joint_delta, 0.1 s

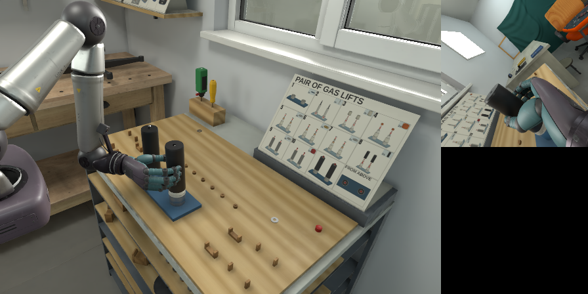R joints -20 59 -1 130 75 -90 98, 452 -97 157, 94 -33 -3, -33 -94 0, 44, tips 15 16 124, 21 75 125, 4 76 125, -13 76 122, -28 71 109. Torso joints 718. Base. Camera 101 -680 629, 57 64 -52, 77 -64 5

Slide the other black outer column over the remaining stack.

R500519501491500498509485t504532491i499483497m500490497r500495499l501499500 B500500500
